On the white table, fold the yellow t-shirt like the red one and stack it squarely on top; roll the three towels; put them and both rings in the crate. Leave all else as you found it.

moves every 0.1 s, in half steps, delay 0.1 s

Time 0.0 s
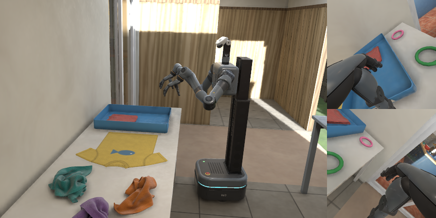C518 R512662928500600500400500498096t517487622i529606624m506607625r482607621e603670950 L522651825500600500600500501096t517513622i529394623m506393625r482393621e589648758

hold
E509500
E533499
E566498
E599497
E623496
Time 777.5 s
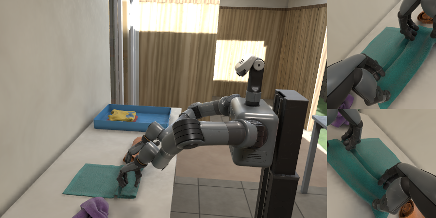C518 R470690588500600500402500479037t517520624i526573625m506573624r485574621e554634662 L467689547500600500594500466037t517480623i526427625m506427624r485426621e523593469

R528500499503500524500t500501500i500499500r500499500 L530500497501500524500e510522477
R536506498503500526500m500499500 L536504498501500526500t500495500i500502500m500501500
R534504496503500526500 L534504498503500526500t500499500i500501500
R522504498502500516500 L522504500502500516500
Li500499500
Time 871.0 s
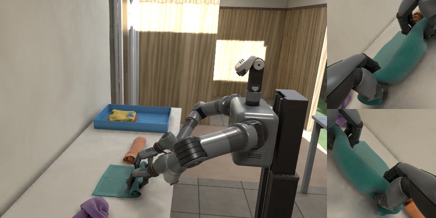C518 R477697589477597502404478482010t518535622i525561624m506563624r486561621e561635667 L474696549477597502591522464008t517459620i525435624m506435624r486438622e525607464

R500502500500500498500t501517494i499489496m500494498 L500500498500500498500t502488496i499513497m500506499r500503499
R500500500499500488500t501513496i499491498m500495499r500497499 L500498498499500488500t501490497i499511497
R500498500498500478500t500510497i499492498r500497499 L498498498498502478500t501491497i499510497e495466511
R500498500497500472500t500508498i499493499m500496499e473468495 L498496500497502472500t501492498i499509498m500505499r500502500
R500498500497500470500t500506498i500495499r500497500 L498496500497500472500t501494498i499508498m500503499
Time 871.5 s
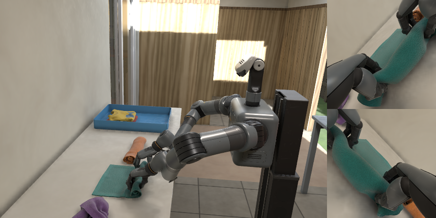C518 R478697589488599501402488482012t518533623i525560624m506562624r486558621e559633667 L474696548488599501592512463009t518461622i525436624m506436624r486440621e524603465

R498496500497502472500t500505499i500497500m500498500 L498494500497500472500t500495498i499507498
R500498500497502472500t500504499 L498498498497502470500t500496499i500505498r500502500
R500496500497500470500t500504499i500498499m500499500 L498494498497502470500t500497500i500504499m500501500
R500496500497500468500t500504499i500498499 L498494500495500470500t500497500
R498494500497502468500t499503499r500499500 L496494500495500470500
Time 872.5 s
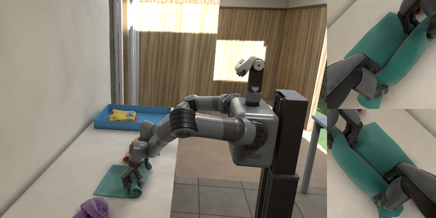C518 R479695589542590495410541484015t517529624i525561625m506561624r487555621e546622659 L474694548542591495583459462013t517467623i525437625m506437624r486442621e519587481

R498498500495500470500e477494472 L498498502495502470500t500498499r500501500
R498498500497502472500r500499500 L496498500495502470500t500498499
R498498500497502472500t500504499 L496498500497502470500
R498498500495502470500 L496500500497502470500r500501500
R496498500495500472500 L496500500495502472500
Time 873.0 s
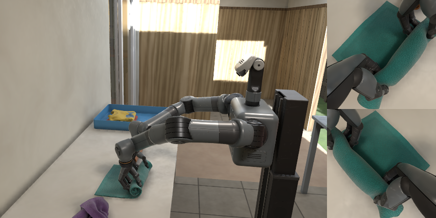C518 R480694589565575491424563483015t517529624i525561625m506561624r487555621e540621651 L474693548565575491568437463014t517467624i525437625m506437624r487443621e516596486

R496500500497500474500 L496500500495500474500
R496502500497500476500 L496500502497500476500
R498502500497500476500 L496500500497500476500
R498502500497500476500 L498502500495500476500
R496500500498500478500 L498502500495500476500
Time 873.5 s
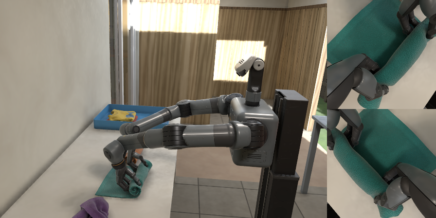C518 R479694589581557488442579481015t517529624i525561625m506561624r487554621e534624640 L473692548581558489551422465014t517467624i525437625m506437624r487443621e514607496

R498500500498500486500
L500500500500500496500
L500496500500500500500
hold
L500500500
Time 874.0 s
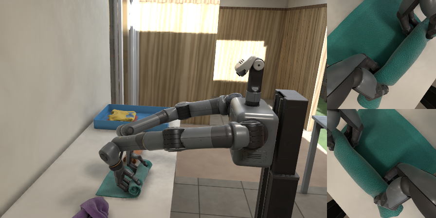C518 R479693589586550488448583480015t517529624i525561625m506561624r487554621e532625633 L474692549586550488544417466013t517467624i525438625m506437624r487443621e514613504

R498500500
R496498500500500504500t500502499i500500499m500501500r500503500 L496500498501500506500t499500500i500501500r500498500
R494494501501500510500i500501499r499506500 L492498501501500512500t500502500i500499500m500499500r499495500
R492494501502500514500t500497500i501506500m500506501r499508499 L490496501502500514500t500506500i500495500m500495500r499492500
R492498501502500514500t500499500i500503500m500503500r499508500 L492496501502500514500t500503500i500498500m500498501e498478484
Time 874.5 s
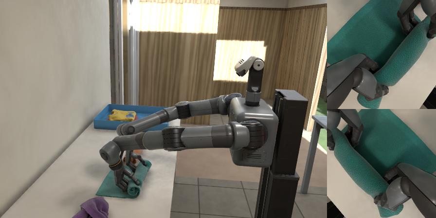C518 R478693589584553488445581480016t517529624i525562624m506562624r487557621e532625635 L472692549584554488547419466015t517468624i525437625m506437624r486441621e514611502

R490500503501500512500t500494500i501508500m500508500r499509500 L490498501501500512500t500507500i501494500m500494501r499491500e501476488
R490498501501500512500t500498500i500503500m500502500r500505500 L490498501503500512500t500502500i500499500m500499500r500496500
R490498501501500510500t500494500i501507500m500506500r499507500 L490500501503500510500t500506500i501494500m500494500r499493500
R490498501501500510500t500499500i500501500m500501500r500503500 L490498501501500510500t500501500i500499500m500499500r500499500
R490498501502500514500t500496500i500503500m500504500r500505500e504488516 L490498501502500514500t500505500i500495500m500495500r500495500
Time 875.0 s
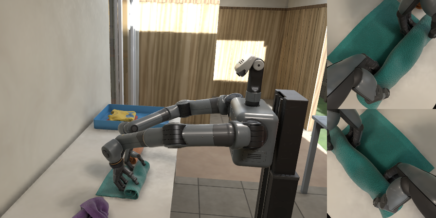C518 R475693590577563489436575481031t517523624i526571625m506570625r485570621e533624639 L469692549577563489556426464029t517476624i526430625m506430625r485430621e514607499

R490498503502500520500t500499500i500501500m500501500r500502500 L490498501502500518500t500501500i500499500m500499500r500499500
R490496501504500522500t500496500i500503500m500504500r500504500 L490498503502500520500t500504500i500496500m500496500r500496500
R488498501504500520500t500498500i500501500m500501500r500501500 L488496501502500520500t500502500i500499500m500499500r500499500
R486498502502500518500t500496500i500503500m500503500r500503500 L486496502504500520500t500504500i500497500m500496500r500496500
R488500503502500518500t500498500i500501500r500501500 L488500501504500520500t500502500i500499500m500499500r500499500
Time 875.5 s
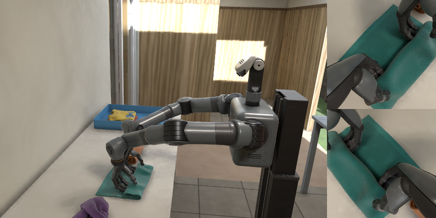C518 R471693590565576491424563483037t516520624i526574625m506574625r485574621e535621644 L466692550565576490568437463037t517480624i526426625m506427625r485426621e514602494

R488500503504500522500t500497500i500503500m500503500r500503500 L488500501502500522500t500503500i500497500m500497500r500497500
R490498503505500524500i500501500 L488498501503500524500i500499500m500499500r500499500
R490498501503500524500t500497500i500503500m500502500r500503500 L490498501505498524500t500503500i500497500m500497500r500497500e506470485
R490500501502502522500 L492500501504500522500
R494500501502502514500m500501500 L494500501502500514500
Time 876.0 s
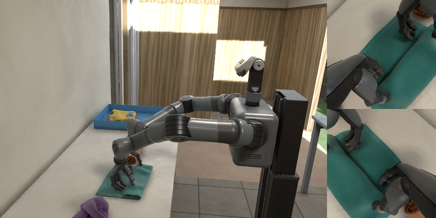C518 R468693591548588494413546484044t516516624i526577625m506577625r485578621e538620650 L462692550548588493580454461044t517483624i526423625m506423625r485423621e516596489

R498500500
hold
hold
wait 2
R502498500
L502500500
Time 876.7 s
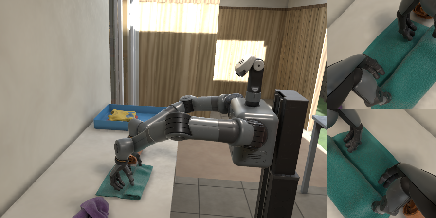C518 R467693591544589494411543485046t516515624i526578625m506578625r485578621e540620651 L461692550544589494581457461046t517484624i526422625m506422625r485422621e516594488

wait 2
L500498500
hold
R494496501t501502500i500499500m500499500r500496500 L494496501t500498500i500502500m500501500r500504500
R484494502t501509499i500495500m500497500 L482494502500500498500t501492499i500505499m500503499
R476492503500500498500t500503500i500498500r500498500 L476492505t500497500i500504500r500502500
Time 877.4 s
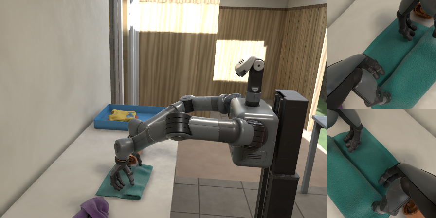C518 R467693591544589494411543485046t516516624i526578625m506578625r485577621e539620651 L461692550544589494581457461045t517484624i526422625m506422625r485423621e516594489

R472492503500500496500t500505500i500495500m500495500r500495500 L474492505500500498500t500496500i499506500m500505500r500505500
R476496503500500502500t500503500i499495500m500495500 L476496503500500502500t500497500i500505500m500504500r501506500
R484504504501500510500t500504500i499495500m500495500r500495500 L482504502501500508500m500505500
R490512503502500514500t500504500i500495500m500495500r500496500 L488512501502500514500t500496500i500504500m500505500r500504500
R490514503504500516500t500504499i500497499m500498499 L490512501502500518500m500504500
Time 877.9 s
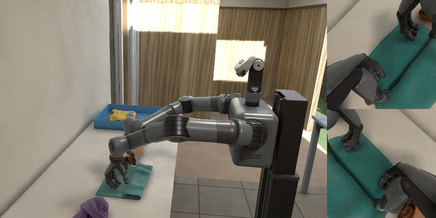C518 R460692592543590494410542485031t517523624i526571625m506571625r485571621e537620648 L455691551543590494582458461032t517477623i526430625m506428624r485430621e515597491

R492514501504500518500t501514497i499491498m500496499r500498500e507500511 L492512501502500518500t500499500i500502500m500501500
R498512500502500518500t500501500i500498500m500499500 L498512500502500518500t501490498i499507498m500503499e504478500
R504510500502500518500t500507498i500496499m500497499 L502512498502500520500t500499500i500501500m500501500e504478496
R506510499502500518500t499494501i500503501m500500501 L506510499504500520500t500493499i500504499m500502500e505482489
R506512499504500520500 L508510499504500518500t499504501i500497501m500500501e504494483
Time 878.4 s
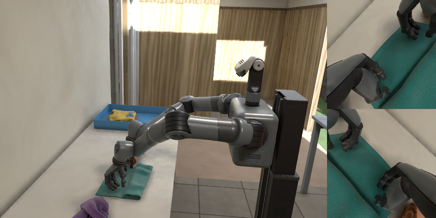C518 R459696592528596496405528486018t517531622i525564624m506567624r486568621e540621651 L453695551528596495588473460019t518470623i525436624m506433624r486432621e516593490

R506512499504500520500m500501501 L506512497502500518500e504506477
R506510499502500516500t500494501i500505500m500504500r500503500 L506510499504500514500t500507501i501493501m500496500r500497500e504508477
R508506499501500510500 L510506499503500510500e504506479
R508502499501500506500t500495500i500505500m500505499r500505500 L510502499501500506500t500505500i501494500m500495500r500496500
R508500499500500504500t500496500i500505500m500505500r500505500 L508502499501500506500t500505500i501493500m500494500r500496500
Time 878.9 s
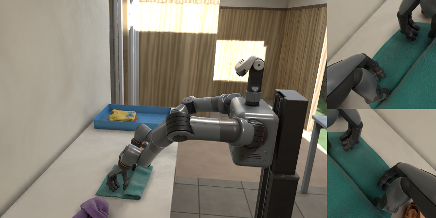C518 R460698592514599498402513486029t517524623i526569624m506569625r485570621e544624655 L454697551514599498590487460028t517475624i525431625m506431624r485430621e517593485

R508500499500500504500t500496500m500505500 L508502499m500495500
R508500499t500495500i500505500m500505500r500505500 L508502499500500504500t500506500i501491500m500492500r499494500
R508500499500500502500t500495500i500504500m500504500 L508502499t500504500r500496500
R508500499500500502500t500493500i501506500m500506500r499506500 L508500499500500502500t500507500i501490499m500491500r499493500
R508500499500500502500t500496500i500504500m500504500r500504500 L508502499500500502500t500504500i501493499m500494500r500496500
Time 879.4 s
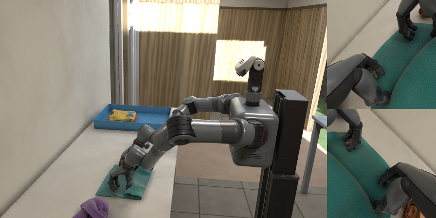C518 R462698592510599499401510486042t516518623i526576624m506576624r485577621e545624657 L456697551510600498591491460044t517482624i526422625m506422624r485424621e518595482

R506500499500500504500t500493500i501506500m500506500r499506500 L508502499t500507500i501491499m500491500r499494500
R506500499t500496500i500504500m500503500r500503500 L508502499500500502500
R508500499t500493500i501507500m500507500r499507500 L506502499t500507500i501492500m500491500r499493500
R508500499500500502500t500496500i500503500m500503500r500503500 L506500499m500494500r500495500
R508502499t501491500i501507500m500507500r499507500 L508500499500500500500t500507500i501492500m500491500r499493499
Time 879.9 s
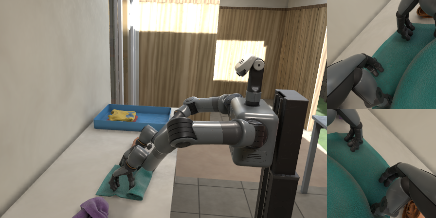C518 R464698591508600499401508486057t516510623i527584624m506584624r484584621e547625659 L458697551507600499591493460062t517490624i527411624m506412624r484416621e518596479

R506502499t501491500
Rt501492500 L502502500t500505500i500497501r500497500
Rm500503500 Li500500501
Lt500501500i500504501m500499501
L500502500500500500500t500495500m500501500r500503500
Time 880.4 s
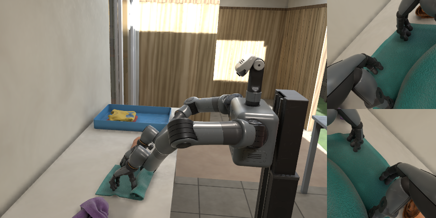C518 R465698591507600499401507486074t517500624i528591625m506590624r483591621e548625659 L459697551507600499591493460077t517498624i528404625m506405624r483409621e519596478

Rt499500499 Lt500487500i499508501m500504501
Lt501479499i499512501m500506500
Rt499501500m500502501 Li499511500m500507500r500502500
L500502498t500492499i499508499m500507500r500505500
Li500506499m500507500r501509500
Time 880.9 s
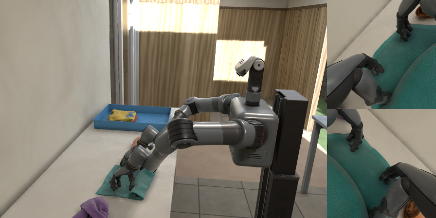C518 R465698591507600499401507486074t517500623i528591625m506591624r483591621e547625659 L459697551507600499591493460050t518479623i527415626m506410624r484412621e519596478

Rt500501500 Lm500507500r501510500
Rt500501500 Lt500501500r501508500
Rt500501500 Lt500502500i500502500m500504500r500505500
Rt500501500 Lr500503500
Lr500502500
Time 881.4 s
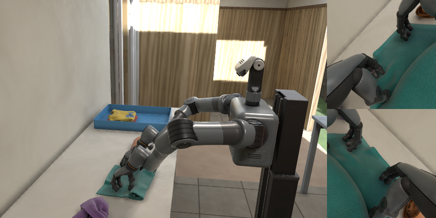C518 R465698591507600499401507486073t516502623i528591625m506591625r483591621e548625659 L459697550507600499591493460042t517478623i526421625m506419624r485424621e519596478

Rm500501499 Lt500501500r500502500
Rt500503500i500497500m500499499r500498500 L500500500
R498492500499502494500t500505500i500495500m500495500r500495500 L496492500499504494500t500504501i500499500m500499500r500498500
R498482500499506488500t500506500m500498500r501494500 L492482501499506488500t500504501m500500501r500496500e498470520
R500476498496506486500t501520499i499489500m500494500r501494500 L488476503498506486500t500507500i500498500m500499500r499494500e497466528
R502476498496506484500t502527497i499485499m500492499r500495500 L492476503496506484500t500504500i500499500m500501500e497472528
